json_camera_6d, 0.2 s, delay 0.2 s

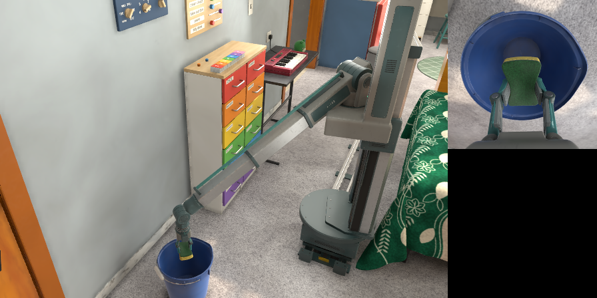R -198 498 1902, 0 84 54, 95 -17 26, 45. Base. Camera 1740, 0 -85 -53
{"arm": {"position": [-0.198, 0.498, 1.902], "rotation": [-0.312, -0.508, 0.803, 0.950, -0.170, 0.262], "gripper": 0.045}, "base": [0.000, 0.000, 0.000]}

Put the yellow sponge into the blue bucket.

{"arm": {"position": [-0.198, 0.543, 1.930], "rotation": [-0.312, -0.508, 0.803, 0.950, -0.169, 0.262], "gripper": 0.043}, "base": [0.000, 0.000, 0.000]}
